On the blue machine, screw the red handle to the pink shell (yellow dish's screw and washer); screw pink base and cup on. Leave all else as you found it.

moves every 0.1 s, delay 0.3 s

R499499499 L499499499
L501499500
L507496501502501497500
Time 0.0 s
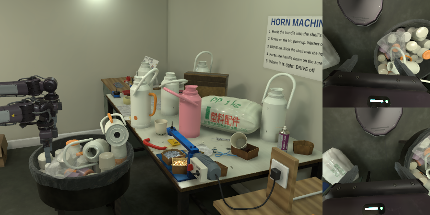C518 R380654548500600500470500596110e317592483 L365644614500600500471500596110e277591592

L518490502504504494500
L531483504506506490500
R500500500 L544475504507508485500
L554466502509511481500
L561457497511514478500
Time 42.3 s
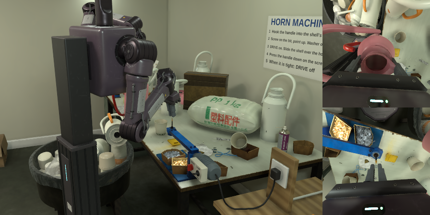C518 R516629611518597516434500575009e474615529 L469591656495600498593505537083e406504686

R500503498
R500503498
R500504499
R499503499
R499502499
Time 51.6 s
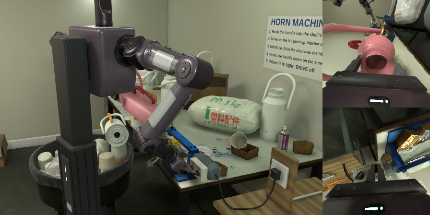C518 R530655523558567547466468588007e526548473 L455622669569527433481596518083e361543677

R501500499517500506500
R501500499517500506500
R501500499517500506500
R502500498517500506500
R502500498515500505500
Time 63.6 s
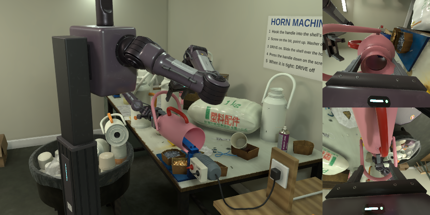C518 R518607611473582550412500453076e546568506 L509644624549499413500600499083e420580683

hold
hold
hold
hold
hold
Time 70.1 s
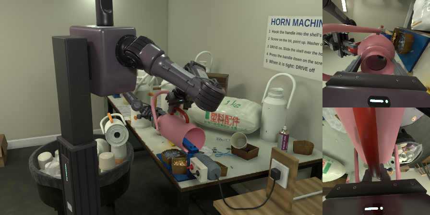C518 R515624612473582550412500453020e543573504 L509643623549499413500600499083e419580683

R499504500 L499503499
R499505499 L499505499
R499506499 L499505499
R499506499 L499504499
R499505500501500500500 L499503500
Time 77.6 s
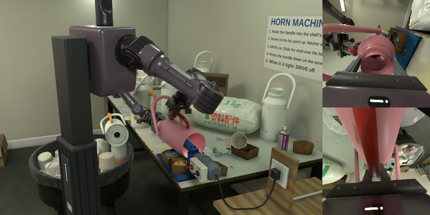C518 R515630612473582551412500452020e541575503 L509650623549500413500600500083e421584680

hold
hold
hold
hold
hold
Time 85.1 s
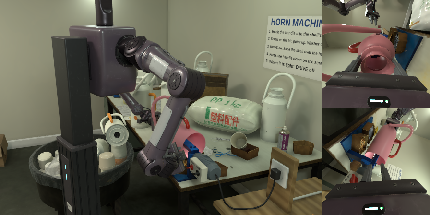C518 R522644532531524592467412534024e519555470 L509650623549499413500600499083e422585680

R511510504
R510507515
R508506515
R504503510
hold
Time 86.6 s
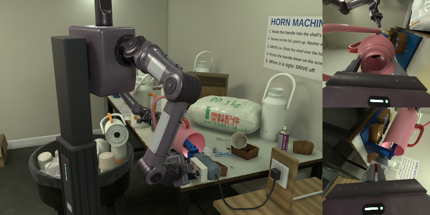C518 R530654523544535583482413546007e517558470 L509650623549499413500600499083e422585680

R501502500488500495500
R501502500485500494500
R501502499483500494500
R501502499482500493500
R501502499482500493500
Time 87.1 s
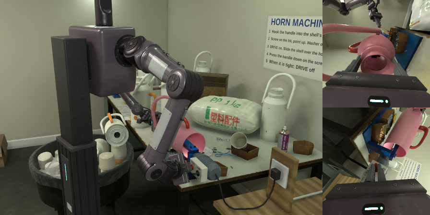C518 R530654523545541579479418554007e520555470 L509650623549499413500600499083e422585680

R501502499483500493500
R501502499483500493500
R501502499482499493500
R501502499482499493500
R501502499482500493500
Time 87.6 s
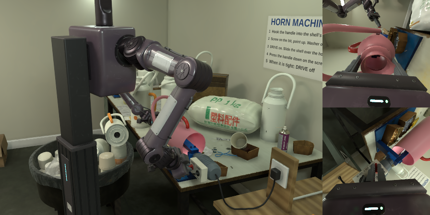C518 R530654523551558564471442576007e525548473 L509650623549499413500600499083e422585680

R501502499482500493500
R501502499483500493500
R501502499484499494500
R501502499485499494500
R501502499488500495500
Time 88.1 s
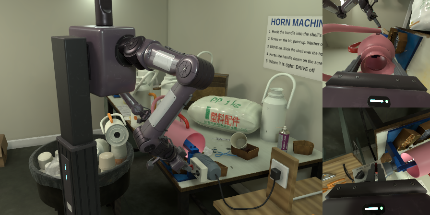C518 R530654523559568542466474590007e526548473 L509650623549499413500600499083e422585680

R501502499491500497517
R501502499495500498500
hold
hold
R500500500499499499500
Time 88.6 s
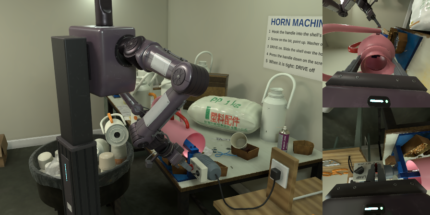C518 R530654522566571525464500593007e523552471 L509650623549499413500600499083e422585680

hold
hold
hold
hold
R499499499 L499498500
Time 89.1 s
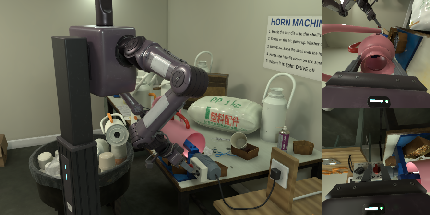C518 R531655522566571525463502593024e522553471 L509650623549499413500600499083e422585680

R496495498 L499494500
R490490498 L499489500
R482485503501499500500 L498485500
R477483512503496500500 L497484502
R479490530505493499500 L493487511501500500500
R483498547507490499500 L487490521503499502500
R487498555508490498500 L482491526505497503500e483476515
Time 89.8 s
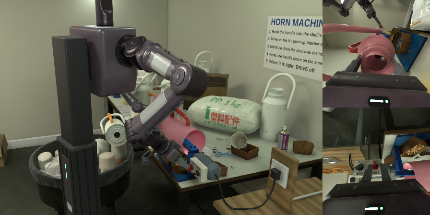C518 R526650523566571526462501593024e522553471 L509645623549499413500600499083e420582682

R490494555509492496500 L479491526505495503500
R494488554509495494500 L476489522505492503500
R500484552507497492500e473532501 L473488518504490503500
R509480549506499492500e472531505 L471486516504490502500
R518479545504502492500 L471486515504491502500
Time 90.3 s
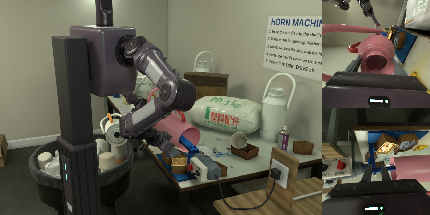C518 R519647549563563546448491585024e513563469 L501641635554510417494599508083e412571689

R527481540501504493500 L472485514503492503500
R534484536499505495500 L472485514502492503500
R538486533498505498500 L471485514502494502500
R540488530496505501500 L472485515501495501500
R541488526495505503500 L473487518500497500500
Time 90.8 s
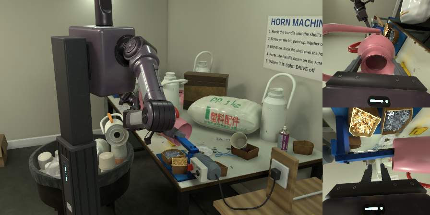C518 R528637575573550547449493586024e500582473 L486634644567521429485598515083e390557691

R542487524495505505500e512524532 L474489521
R543486522494505508500e518521535 L475489522
R543485520494504509500 L476489523
R540484516494503509500 L478486522498502500500
R535485513494503509500 L482482519497504500500
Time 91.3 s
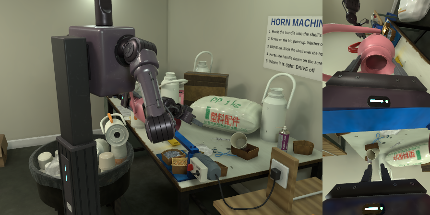C518 R551630591574556536458498591024e501597488 L471627654571525434482597517083e372547684

R525488508496502507500e513506524 L495476509494509501500
R515492504498501504500e506504515 L507471499492513502500
R507496501 L516466489493516505500
R501499499500500501500 L519465483496516507500
L519466481500515508500
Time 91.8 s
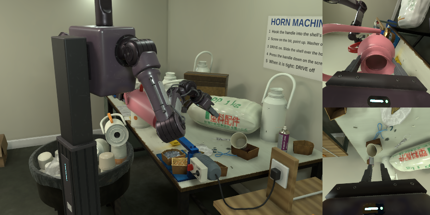C518 R569623599567570525463502593024e510604505 L463618664564522426481597512083e366544681

L519469481505514509500e527491514
L517473484509512509500
L515478488512510508500
L514481491513509507500
L513483494514507506500
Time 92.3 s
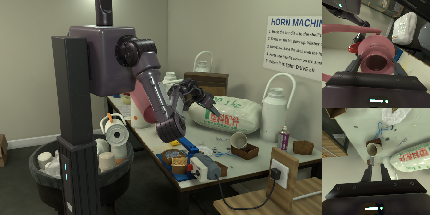C518 R570623599566571525463502593024e510605507 L473601656536532412470593521083e378543688

L512485496515506506500
L510485498515505505500
L508485499515504505500
L507486500516504504500
L505487501517503504500
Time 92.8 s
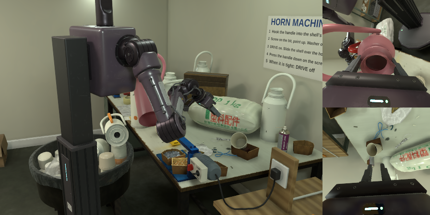C518 R571623599566571525463502593024e510605507 L480592653517560422463577551083e391535693

L504486502517503503500e519473497
L502486503517502503500e516468494
L501486503517501503500e514465491
L499486504517501502500e512464488
L499486505518501502500e511463485
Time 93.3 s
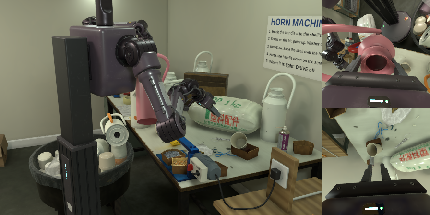C518 R571623599566571525463502593024e510605507 L483585654507583445461553576083e401524693

L497486506518501502500e510466484
L496486506518500501500e509468482
L496486506516500501500e508470481
L496488505515500501500e509476483
L497491504511500501500
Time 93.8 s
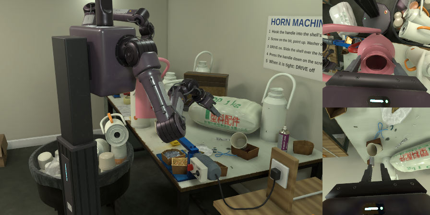C518 R571623599566571525463502593024e510605507 L483578658502598478460521589083e407504686

L498494502506500501500
L499496501502500500500
L499498500501500500500
L498499499
hold
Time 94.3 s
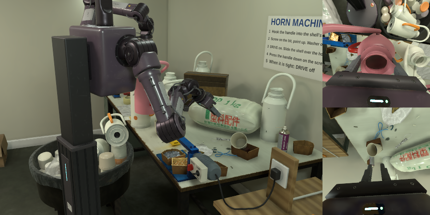C518 R571623599566571525463502593024e510605507 L482573660500600499460501592083e410493679

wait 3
L499499499
hold
L499499498
hold
L499499499
R499497500 L499497499
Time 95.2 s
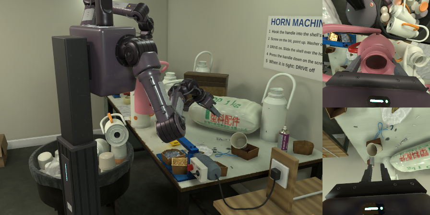C518 R571623599566571525463502593024e510605507 L482573660500600500460500592083e410493679

R499492500e501494502 L499492499e502493499
R499485499e499487502 L499484499e502485499
R499478499e501481502 L499478499e501480500
R499473499e506478502 L499473499e501478499
R499475499e504479502 L499475499e501479499
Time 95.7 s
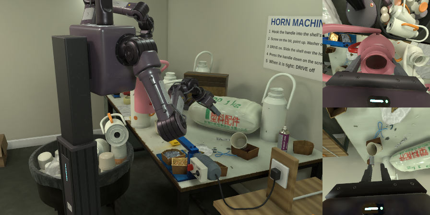C518 R571621599566571525463502593024e511603507 L482571660499600500460500592083e410492679

R499480500e500481503 L499479499e502480500
R498480500e499481502 L499479499e502480500
R499479500e499481502 L499478500e502479500
R499479499e499481502 L499478499e502480500
R498479499e499482503 L499479499e502480500
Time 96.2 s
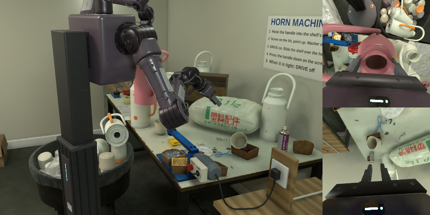C518 R571608599566571525463502593024e513592506 L482559660499600500460500592083e410480678

R498479499e498482503 L499480499e502480500
R499480500e497482503 L499480499e502480500
R499484500e493484503 L499483499e503481501
R499491499e491490503 L499490499e503487502
hold
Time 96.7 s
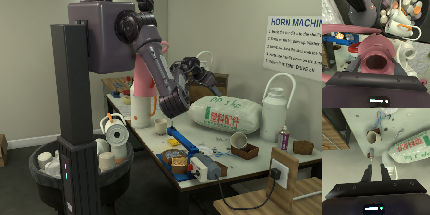C518 R571597599566571525463502593024e513580507 L482548660500600500460500592083e410469678

hold
hold
hold
hold
B499500499
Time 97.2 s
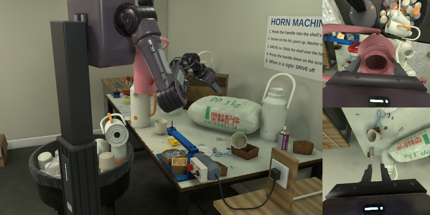C518 R571594599566571525463502593024e510576507 L482545660500600500460500592083e410464679

B494501496
B486502490
B478503485
B471503480
B464504476
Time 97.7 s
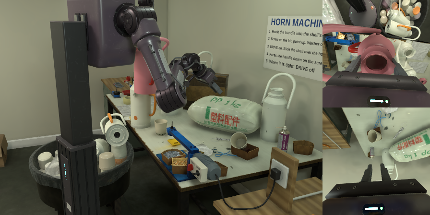C518 R570594597566571524464502593024e509575506 L482545659499600500461500592083e410464678

B458506471
B452507467
B447508464
B443509461
B439510458
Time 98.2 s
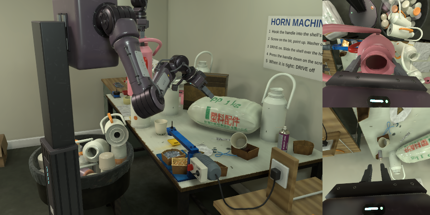C518 R556594574568571518473502596024e490575490 L473544644500600500469500595083e404464671

B436510455
B433510453
B431511452
B430511452
B430511452
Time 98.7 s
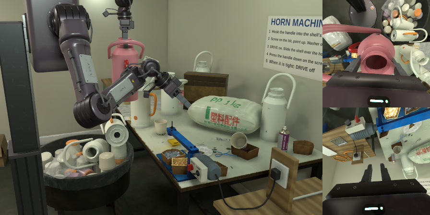C518 R526594539570571507488502599024e449575467 L456544621499600500485500599083e392464659

B431511452
B432511453
B434511454
B437510456
B441509459
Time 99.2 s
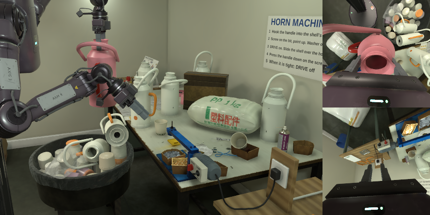C518 R485594504570571494507502600024e396576448 L431544597499600500504500600083e376464646

B445508462
B450508465
B455507469
B461505473
B468504478
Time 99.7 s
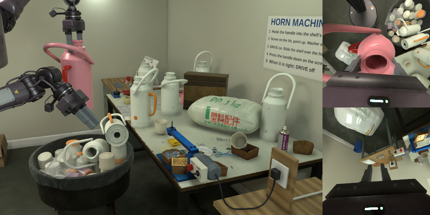C518 R445594481568571483522502597024e347576440 L406544581500600500519500598083e360464638

B475503483
B482502487
B489501492
B496501497
B498503499
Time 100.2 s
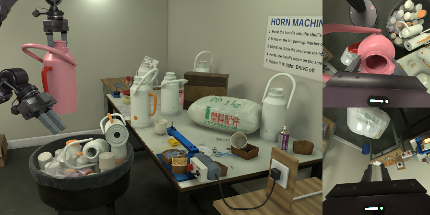C518 R421594471567571477531502595024e318576439 L392544575500600500528500596083e350464635

B496506498
B492510496
B489514495
B486519493
B483522492
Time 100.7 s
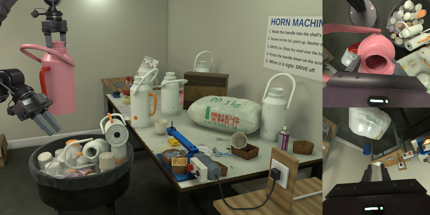C518 R419594471566571476532502595024e313576440 L391545575499600500529500596083e348464635

B480526490
B477529489
B475533487
B473536486
B471540485
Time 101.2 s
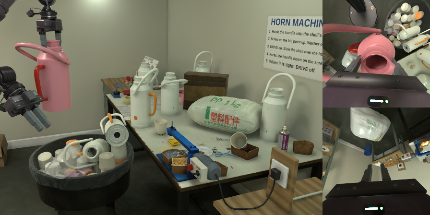C518 R407594479566571474535502594024e302575450 L382544584500600500532500595083e342464645

B469542484
B466545482
B464548481
B463550481
B462552480
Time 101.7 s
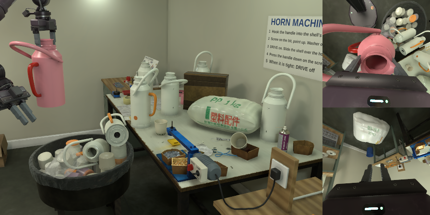C518 R388594494564571470540502591024e283575470 L370544600499600500538500593083e334464663

B460554479
B459556479
B458557478
B457558478
B456559477
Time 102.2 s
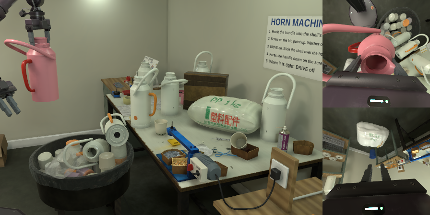C518 R365594516561571466547502588024e258575500 L354544623499600500545500590083e323464688

B457559477
B457560477
B456560478
B456559478
B457558478
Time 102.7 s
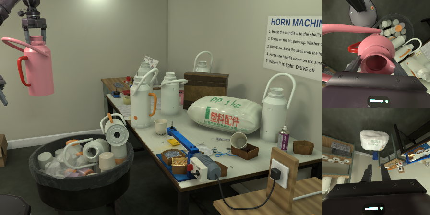C518 R340594543558571460555502584024e233575536 L339544651500600500552500585083e314464718

B458557478
B458556478
B460555479
B461554479
B462551480
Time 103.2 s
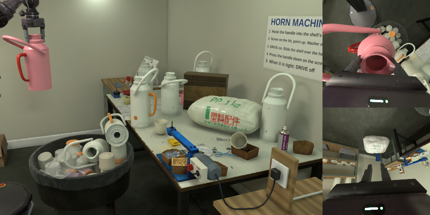C518 R318594572555571455562502579024e210576574 L326544680500600500559500581083e307464748

B464548481
B466546483
B467544483
B469541484
B472538486
